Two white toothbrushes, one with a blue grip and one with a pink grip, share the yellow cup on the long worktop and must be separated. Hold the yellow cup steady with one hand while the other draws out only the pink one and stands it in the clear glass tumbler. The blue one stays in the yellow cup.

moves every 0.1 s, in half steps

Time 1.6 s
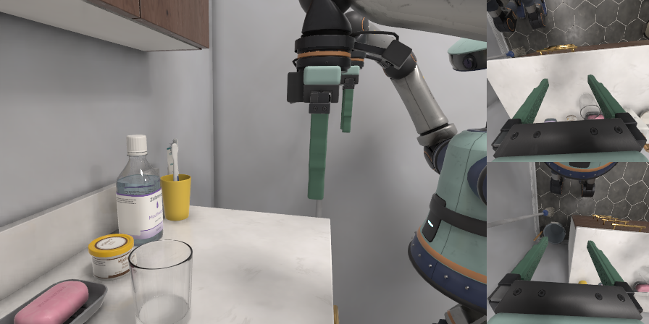C511 R559515445501600500475500403080e611470492 L521525351500600500476500403080e583484321

L500500500500500500460
R494502499500500502500 L500502502502500502460
R486506499499498506500 L499504504505502507460
R469514499497494512500 L498508508509504516465
R451520497496492518500 L497514512515506526500
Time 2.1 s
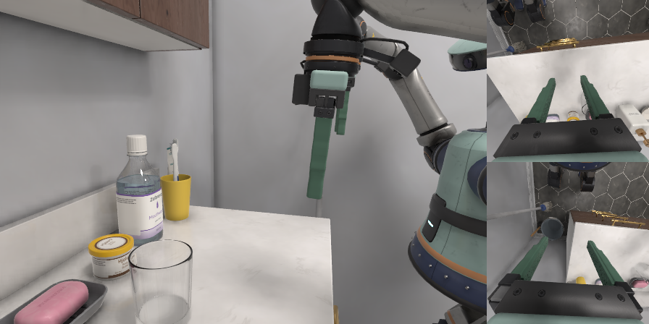C511 R555517445495600498478497402080e610470493 L521526352491599505474503403046e585486317

R435526496495490523500 L495518515519508533500
R423530495496488528500e488510508 L494520519524510538500
R419532494495486530500e488510508 L495520521526510541500
R415532493495486532500e485512511 L495520521525512543500
R415532495496488534500 L495520521525512543500
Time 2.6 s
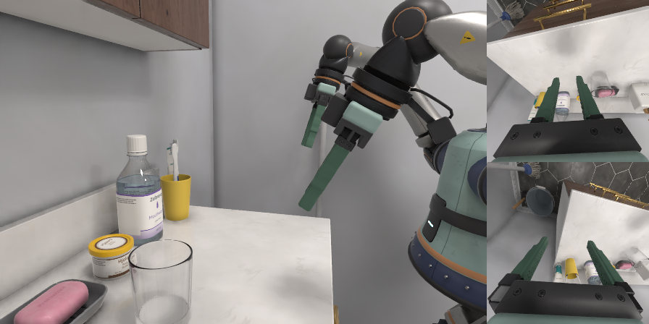C511 R533526443469595491492488401080e606473495 L519532357457586529462512408033e594506300

R417530496497488532500 L497518522526512541500
R417530496497488532500 L499516522526512541500
R415530495499488533500 L497516524526510541500
R417530496499488533500e480514498 L494516525524510540500e485674529
R419530496498490534500 L494514525522510538500e501648541
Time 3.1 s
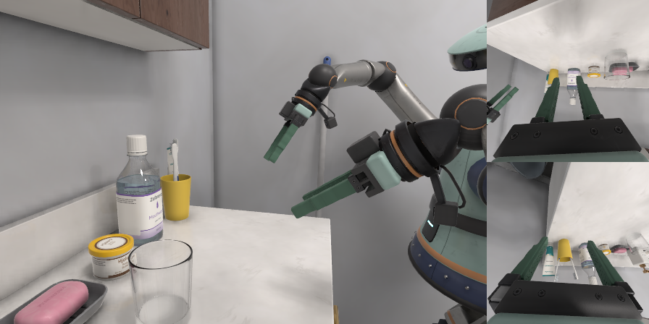C511 R513534442447583486505486401080e600478497 L519535363435558550448515416033e591552298

R419528496500490535500 L487510532520508531500e508602537
R417530494501490533500 L472506543515506524500e501552523
R421528497501492531500e468526487 L457500554509504514500e485500505
R427526498501492531500e467530493 L448494560505502507500
R433522497502492529500e467532493 L446492560
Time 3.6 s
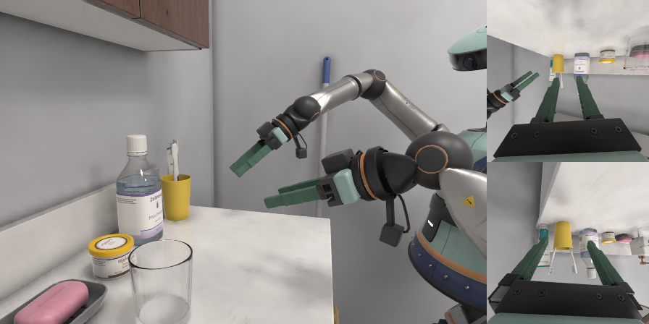C511 R490542441424562480519491402080e592484494 L508536378428538559441513420033e589561302

R439522497501494525500e467536493 L447496554e455438498
R443518498501496523500e468538495 L449496546e441484526
R446516496503496523500e467546501 L448494550e425516551
R446518496503496523500e463562510 L439492562e414522571
R448518496501496523500e465566511 L433492571
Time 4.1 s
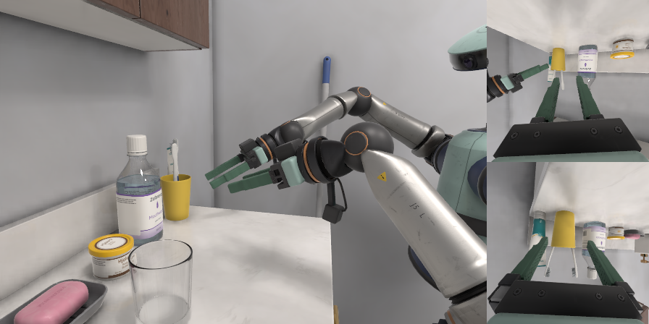C511 R475548439414545477524498403080e582497493 L493534393429538559441514420033e571557311

R459514501500496518500 L429492578
R478506499502498511500 L430492574
L428490574
R498500500500500502500 L428492572
R500500502 L438494564
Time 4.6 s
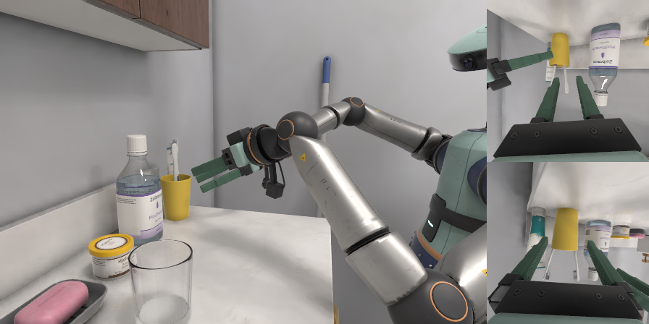C511 R470549439411539476526500403080e579504494 L476532412429538559441513420033e552556335

L449494552
L464496533
L478498518
L490500506
hold
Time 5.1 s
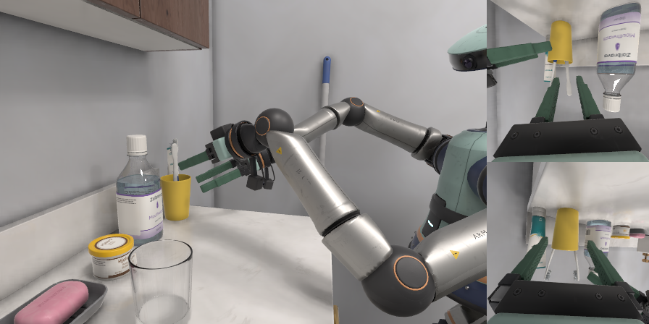C511 R470549439411539476526500403080e579505494 L467531421428538559442513420033e547553345

hold
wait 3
L498500498
hold
hold
hold
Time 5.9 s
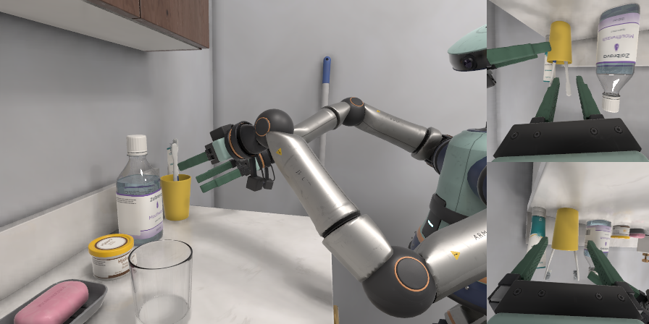C511 R470549439411539476526500403080e579505494 L467532421428538559442513420033e548554345

R494502499 L495500503
R486504497 L490502510500500498500
R474508496 L482504516
R466510496e483524474 L475506521499498496500
R461514493e481536473 L470508524
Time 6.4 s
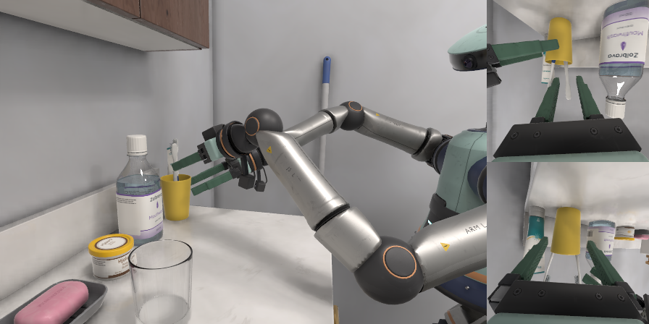C511 R465551439411539476526500403080e576508490 L463532424429539558442514420033e546552349

R459516493e480544469 L472510524498500498500
R461514491e484546470 L473512521
R465512490e485546468 L475512519
R469512493e487546468 L480512518
R475512494e488542471 L483510513
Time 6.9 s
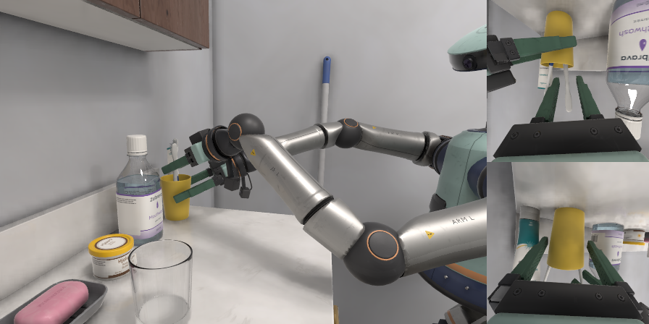C511 R454555436411540476526499403080e572520482 L456536430429541558442515420033e544550356

R480508496 L488506510
R488504497 L492504506
hold
hold
hold
R500500500500500500482 L500500500500500500466
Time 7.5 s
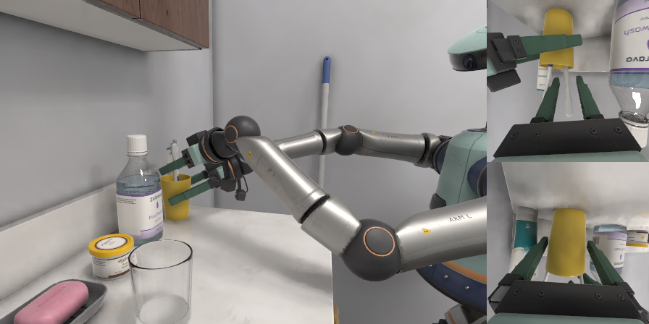C511 R452556436411539476526500403080e571524478 L454537431429540558442514419033e544549358

hold
hold
hold
hold
hold
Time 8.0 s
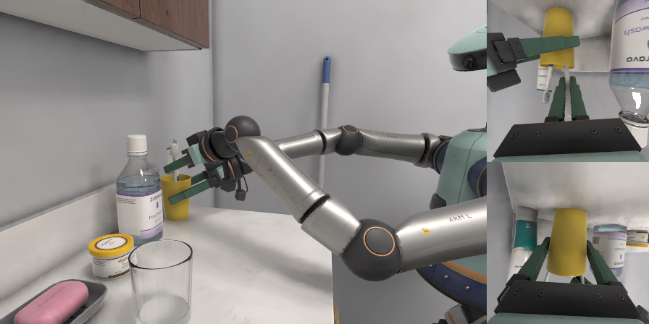C511 R452556436411539476526500403068e571524478 L454537431429540558442514420008e544549358

R500500500500500500491
hold
hold
L500496498
L500490498
L500478498
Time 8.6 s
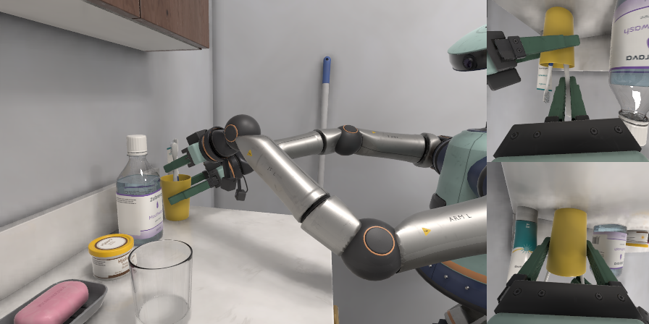C511 R452556435411539476526500403068e571524478 L454536431429540558442514419008e544549358

L501466496
L501452496
L501440494
L501430494
L502426492
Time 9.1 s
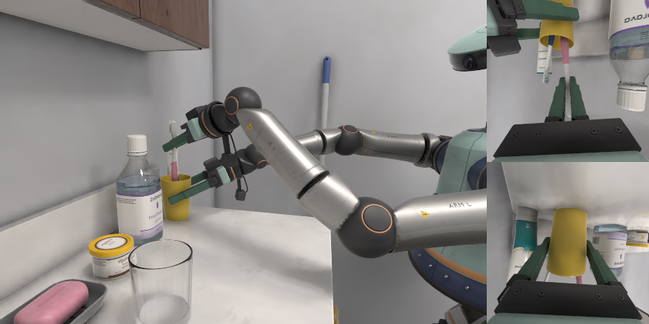C511 R452556436411539476526499403068e571524478 L454522430429541558442514420008e542540360

L505426489
L508434481
L514446464
L518462447
L524478430
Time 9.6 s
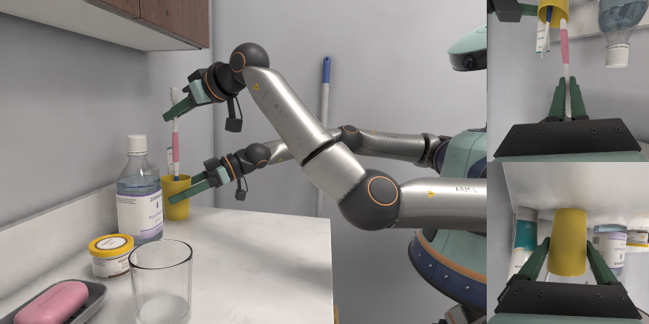C511 R452556436411539476526499403068e571524478 L457506422429540558443514419008e542531358

L527488418
L527494408498500500500
L523494407e515508434
L519496408
L515496407
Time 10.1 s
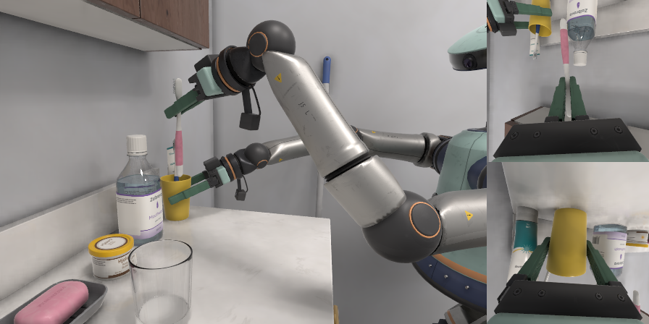C511 R452556436411539476526500403068e571524478 L464503397429541557443514419008e546534341

L512498408
L509498406
L505500405498500502500
L505502407
L503506404
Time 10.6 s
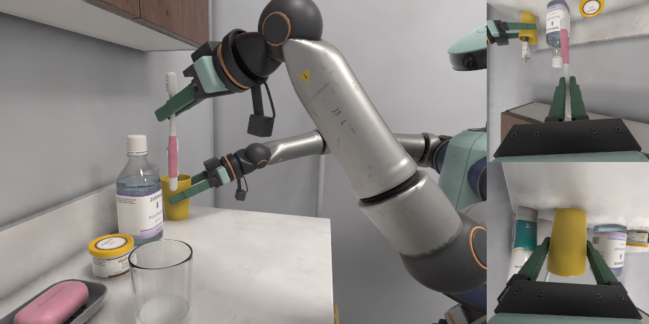C511 R452556436411539476526499403068e571524478 L466503374429541557442513419008e551535329

L503510406
L505514407
L508518410498498500500
L510520420
L509520434
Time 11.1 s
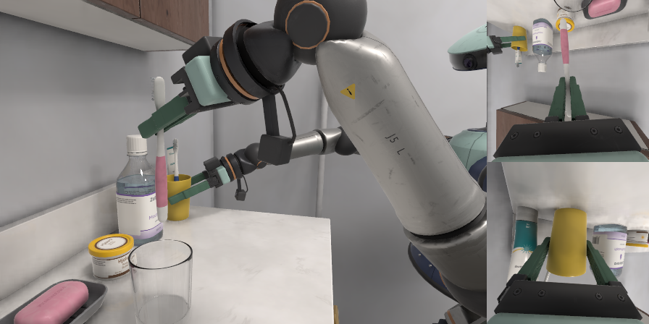C511 R452556436411539476526500403068e571524478 L468506349428541556443512419008e558536319

L507516452
L506510473
L503504486
hold
L500500500
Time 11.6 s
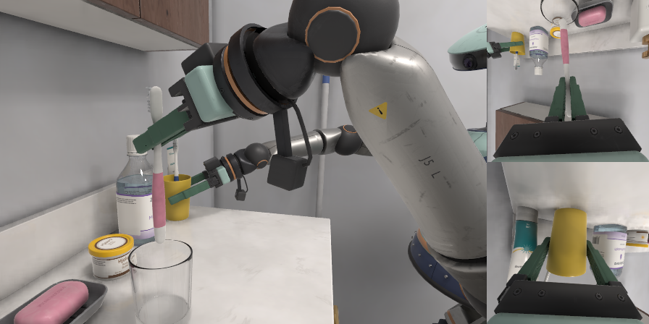C511 R452556436411539476526499403068e571524478 L470509340428541556443512419008e560537317

hold
hold
L500504500
L500512502
L500522502
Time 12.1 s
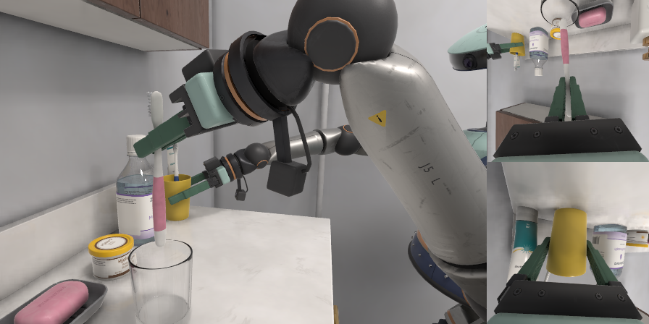C511 R452556436411539476526499403068e571524478 L470511340428541556443512419008e560538316

L500532500
L502540500
L502548500e523530481
L500550500500502500500
L500548500
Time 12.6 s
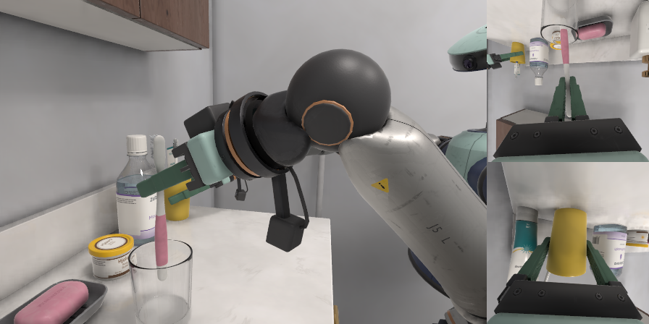C511 R452556436411539476526499403068e571525478 L470523340429541557443512419008e565545312

L500546500
L500544500
L500534500
L500526500
L500518500
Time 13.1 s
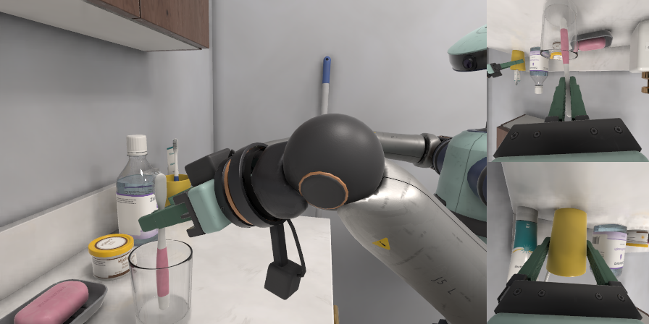C511 R452556436411539476526499403068e571525478 L470533340429541557443512419008e569551310

L500512500
L500508500
hold
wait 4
L500500502
hold
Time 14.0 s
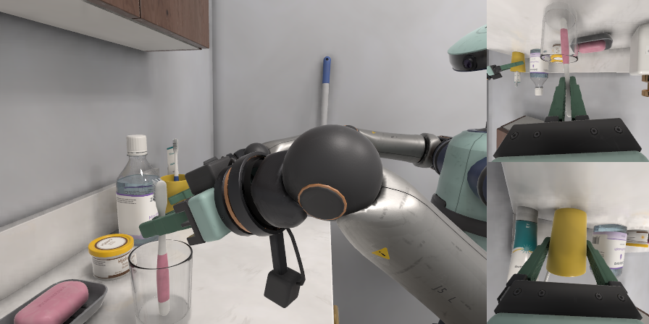C511 R452556436411539476526499403068e571525478 L470534340429541557443512419008e570552310

hold
hold
R500500500502500500512 L500500500500500500526
hold
R500502500500500500500
hold
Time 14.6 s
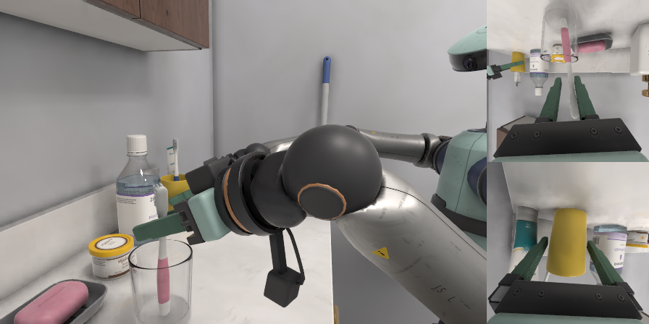C511 R452556436411539476526500403080e571524478 L470534340429541557443512419025e570552310

hold
hold
R502498500 L502498498
R508494502 L508496494
R519488506 L517490487
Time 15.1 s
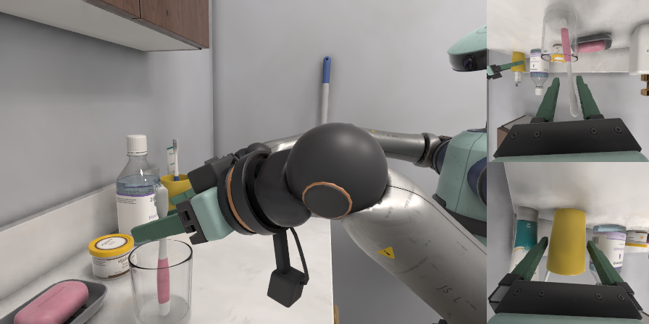C511 R454555436411539476526500403080e571523479 L471534339429541557443512419034e570552310

R535484510 L527484479
R548482513 L535480473
R556478515 L542476468
R562474516 L545470465500500500540
R570472518 L547462463500500500540
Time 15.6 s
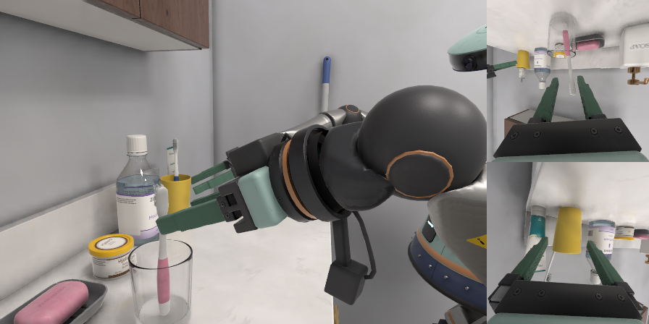C511 R466550439411539476526500403080e576510494 L480528332428541556443512419038e577549304

R570474518 L545458465500500500540
R564478516 L540458470500500500533
R550484513 L530464476
R535488508 L520474482
R520494504 L510488490
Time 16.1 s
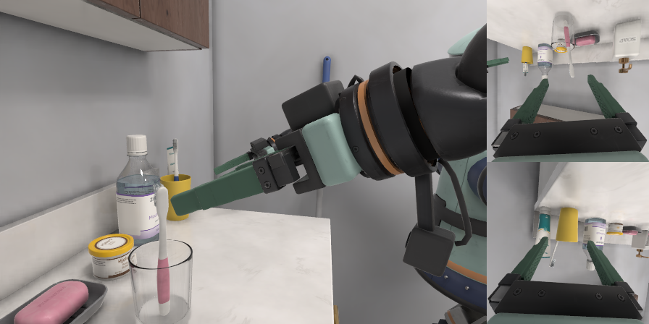C511 R482544443411539476526500403080e584504507 L490517324428541556443512419080e581544300

L503496497
hold
hold
hold
hold
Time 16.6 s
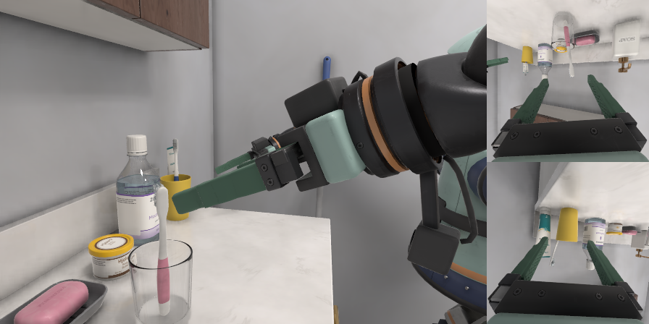C511 R482544444411539476526500403080e584503507 L490517324428541556443512419080e582544300

hold
hold
hold
hold
hold
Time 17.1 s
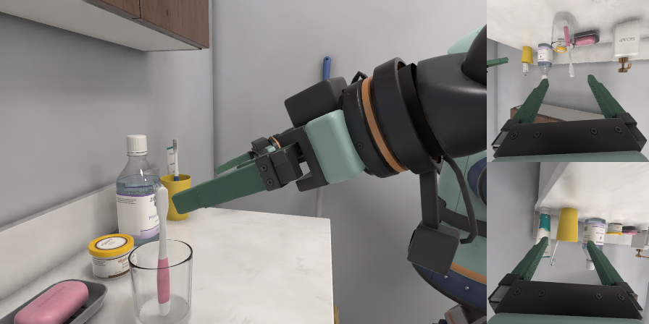C511 R482544444411539476526500403080e584503507 L490517324428541556443512419080e582544300

done
